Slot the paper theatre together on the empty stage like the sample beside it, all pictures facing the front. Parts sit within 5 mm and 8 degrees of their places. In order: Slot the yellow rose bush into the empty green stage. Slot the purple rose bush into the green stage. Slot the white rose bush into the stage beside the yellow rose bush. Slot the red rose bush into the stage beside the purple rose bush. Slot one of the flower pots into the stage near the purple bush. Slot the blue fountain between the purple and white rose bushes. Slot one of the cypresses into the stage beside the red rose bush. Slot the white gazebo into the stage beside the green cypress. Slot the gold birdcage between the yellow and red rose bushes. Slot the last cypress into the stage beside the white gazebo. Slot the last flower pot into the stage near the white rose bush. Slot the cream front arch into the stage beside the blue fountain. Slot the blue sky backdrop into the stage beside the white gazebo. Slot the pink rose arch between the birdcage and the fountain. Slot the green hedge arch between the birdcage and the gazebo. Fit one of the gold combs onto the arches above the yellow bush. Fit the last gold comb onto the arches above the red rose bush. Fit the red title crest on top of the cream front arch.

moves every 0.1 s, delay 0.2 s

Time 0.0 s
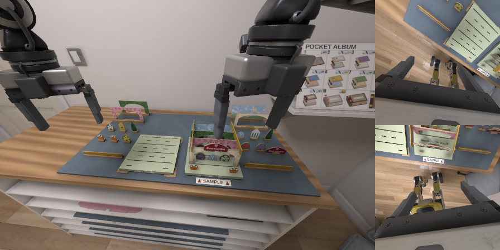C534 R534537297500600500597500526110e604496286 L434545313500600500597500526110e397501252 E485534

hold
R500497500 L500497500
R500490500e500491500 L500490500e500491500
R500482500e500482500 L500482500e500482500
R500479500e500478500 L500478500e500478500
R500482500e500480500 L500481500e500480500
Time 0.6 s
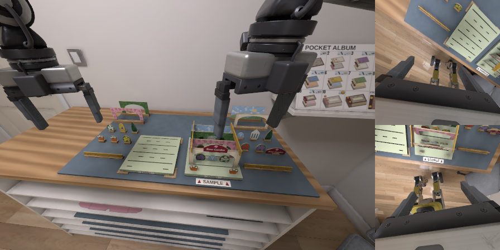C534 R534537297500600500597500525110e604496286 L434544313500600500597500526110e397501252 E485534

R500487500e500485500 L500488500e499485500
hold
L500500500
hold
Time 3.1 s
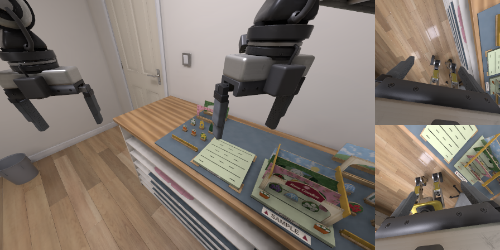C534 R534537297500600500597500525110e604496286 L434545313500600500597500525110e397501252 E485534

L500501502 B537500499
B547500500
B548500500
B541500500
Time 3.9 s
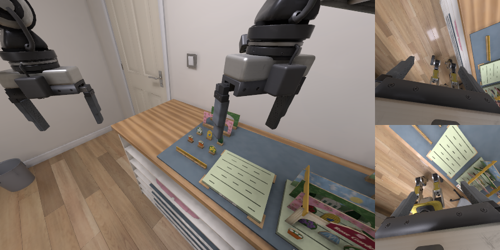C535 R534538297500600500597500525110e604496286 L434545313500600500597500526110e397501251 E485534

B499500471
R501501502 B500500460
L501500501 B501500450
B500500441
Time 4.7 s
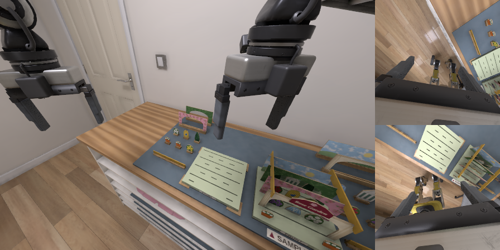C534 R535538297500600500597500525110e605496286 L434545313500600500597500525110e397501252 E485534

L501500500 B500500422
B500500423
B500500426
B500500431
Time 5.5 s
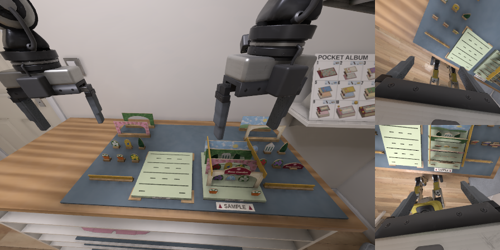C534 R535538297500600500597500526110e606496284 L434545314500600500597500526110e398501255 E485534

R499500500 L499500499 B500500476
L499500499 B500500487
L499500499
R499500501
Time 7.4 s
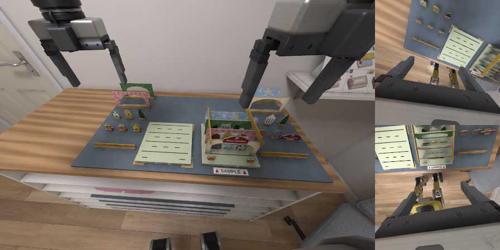C546 R545533294500600500600500510110e613491272 L449540325500600500600500510110e402496271 E494546

hold
R505500504500502500494 L500500506500498500477
R511500508500504500474 L500501512500495500460
R522500516500508500500 L500504519500490500460
R531500522500512500481 L501508524500486500460
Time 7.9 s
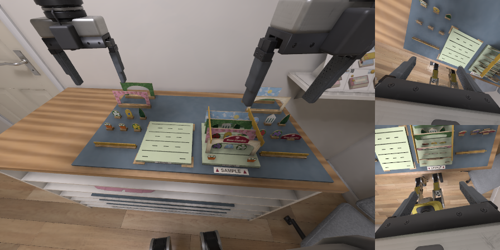C546 R547533295500600500600500508090e613492272 L449540327500600500599500512086e403496272 E494546

R535500525500515500500 L501515522500484500460
R535500525500517500483e511511491 L500521517500482500485
R533500524500518499500 L500522512500481500500
R531500523500518499485 L500522509501481500500
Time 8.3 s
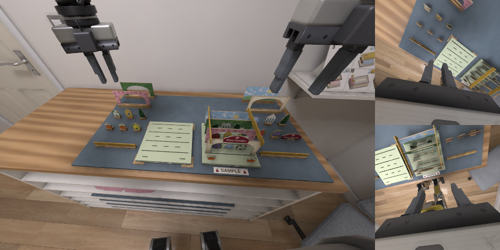C546 R560533304500600500599500489051e619498269 L449545336500600500595500533018e407498277 E494546

R529501522501518500500 L500522507501482500500
R528501520501518500485 L500522506500482500500
R527503519500518499500 L500521505500482500500e502503503
R526507519500518499500 L500521504500481500500
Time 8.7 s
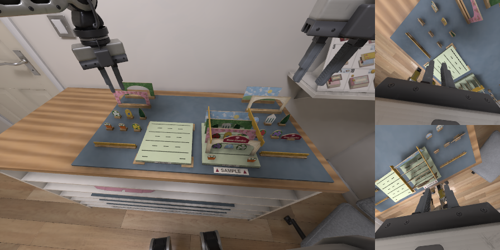C546 R573533314500600500593500462020e622502267 L449554340500600500582500558018e409501279 E494546

R524511518500518500500 L500521503500481500500
R522514516501518500500 L500522502500482500500
R520517515501518499500 L500522502500482500500
R519520514500518500500e503505498 L500522502500481500500
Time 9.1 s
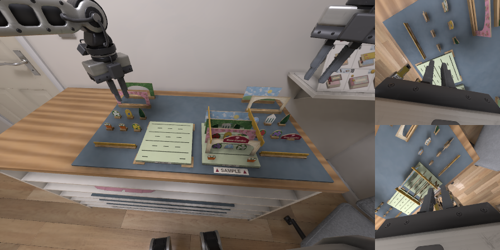C546 R584536322500600500579500439018e624505266 L449564342500600500562500579018e409503281 E494546

R517523512500517500500 L500523502500481500500
R515526510500517500500 L501525502500482500500
R513528509500518500500 L501526502500482500500
R511529509501518500500 L500528501500482500500
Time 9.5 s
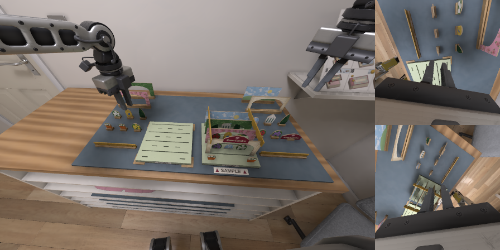C546 R592546327500600500560500420018e625508266 L449574342500600500537500593018e410507283 E494546

R509531507501518499500 L500530501501483500500
R508533505500518499500 L500531500501485500500
R507535505500518500500 L500525500500491500500e503508504
R506538505500518500500 L500517500500497500500e503505503
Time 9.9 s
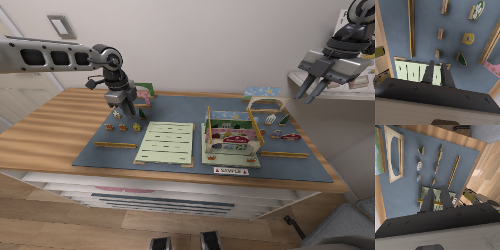C546 R597559331501600500535500407018e626512266 L449587343500600500512500599018e410511285 E494546

R505541503500518500500 L500508500e501504502
R504543502501517500500 Le500502501
R502544502501515500500e502517502 L499500500
R501542501500513500500
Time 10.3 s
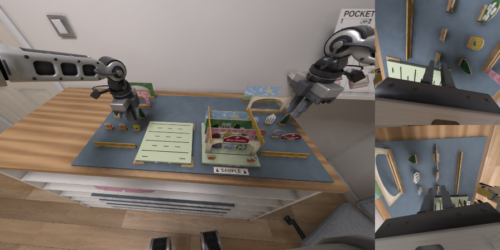C546 R600579332501600500506500400018e627518267 L449593343500600500507500600018e411514286 E494546

R501531500500508500500
R500518501
R500508500
hold
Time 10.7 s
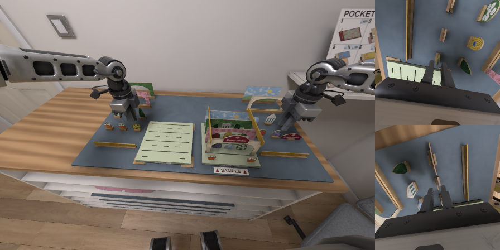C546 R600592333501600500493500400018e627522268 L449593343500600500507500600018e411514286 E494546

hold
hold
L500503501
L500508501
L500514501
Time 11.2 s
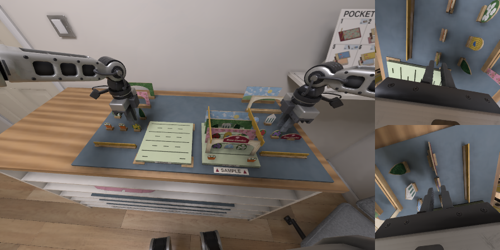C546 R600593333501600500493500400018e627523268 L449593343500600500507500600018e411514286 E494546

L500517500
L500515500
L500510500500499500500
L500505500
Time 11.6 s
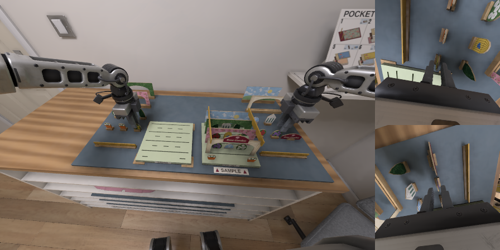C546 R600593333501600500493500400018e627523268 L449599343500600500507500600018e412517287 E494546

hold
hold
L500500500500500500482
hold
hold
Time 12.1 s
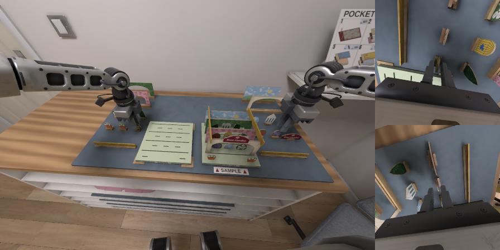C546 R600593333501600500493500400018e627523268 L449601343500600500506500600018e412518288 E494546

hold
L500499500
L500494500
L500488500
L500477500
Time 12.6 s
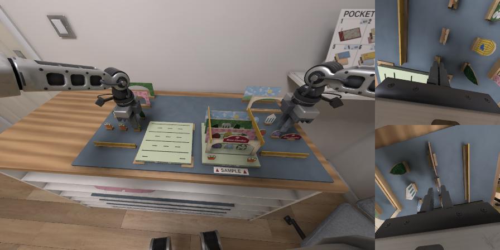C546 R600593333501600500493500400018e627523268 L449601343500600500506500600002e412518287 E494546

L504471499
L520477495e508484501
L538490490
L547497487
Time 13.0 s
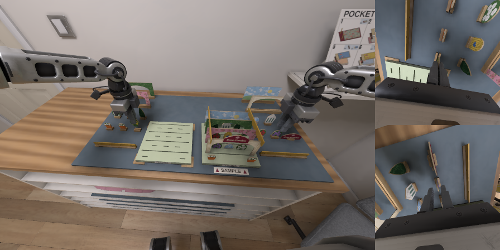C546 R600593333501600500493500400018e627523268 L450592343500600500506500600002e411514286 E494546

L548499487
L548499487499501499500
L548500487
L548501487e531497510
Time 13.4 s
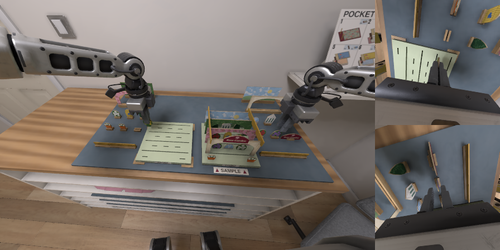C546 R600593333501600500493500400018e627523268 L468589338500600500506500600002e420511290 E494546

L546503487500500500500e533497509
R500500500 L539507490
L530512492
L516514496
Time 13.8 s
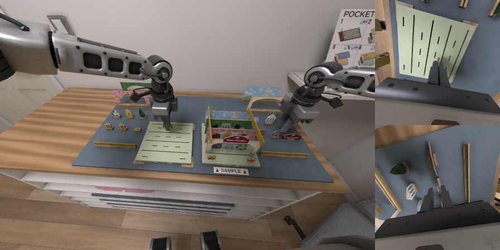C546 R600593333501600500493500400018e627523268 L488589333500600499507501600002e433510294 E494546

L505513499
L500507500
L499502500
hold
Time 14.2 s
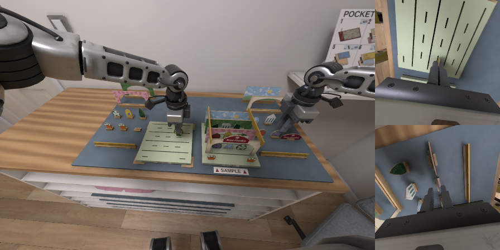C546 R600593333501600500493500400018e627523268 L497595330500600499507501600002e439513296 E494546

hold
R500503500 L500501500
R500508499 L500502500
R500514499 L500504500
R500516500 L500506500
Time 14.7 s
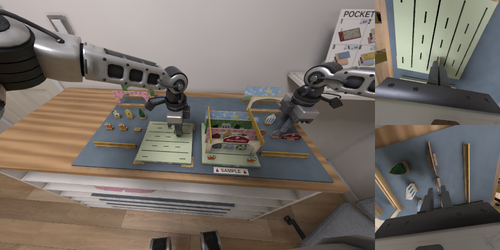C546 R600594333501600500493500400018e627523268 L497596330500600499507501600002e439513297 E494546

R500514500 L500507500
R500510500500500501482 L500507500
L499508500
L499508500
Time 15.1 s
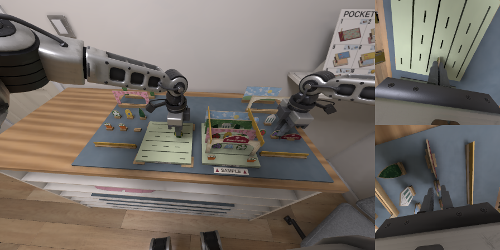C546 R600600333501600500494500400018e627524269 L497598330500600499507501600002e440515297 E494546

hold
hold
hold
hold
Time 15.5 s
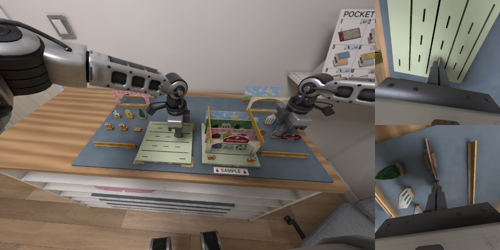C546 R600601333500600500493500400002e627524269 L497600330501600499507501600002e440515297 E494546

L499502500500500500516
hold
hold
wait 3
R500497500 L501496500
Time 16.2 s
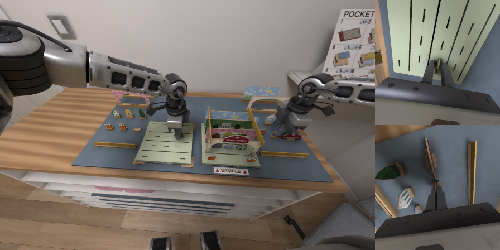C546 R600601333500600500493500400002e627524269 L496600330501600499507501600018e440516297 E494546

R500491500 L501491500
R498480500 L495482502500500501500
R496468499 L486474506
R491459499 L474476512500500501500
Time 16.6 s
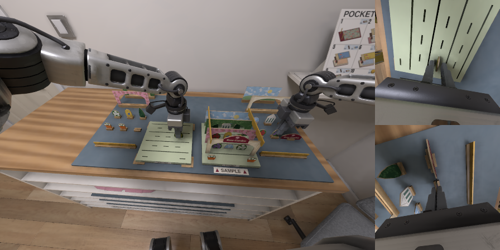C546 R600598333500600500493500400002e627524269 L496598330500600499507501600018e439515297 E494546

R483455498 L461488517500500502500
R473457497e495486506 L452497521500500503500
R465463497e492482510 L450500523500500503500
R458470496 L450500522501500503500
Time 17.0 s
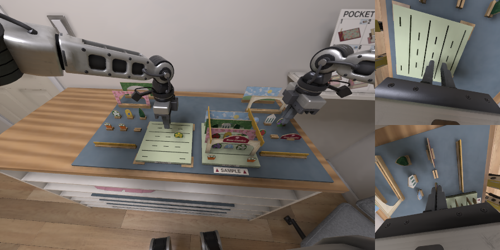C546 R595580332500600500493500400002e627521268 L483590336498600499507501600018e432511295 E494546

R454477495 L450500522501500504500
R451484495 L450500522500500504500
R449489495 L450500523500500503500e491503497
R447493494e476483523 L450500523501500503500e491504497
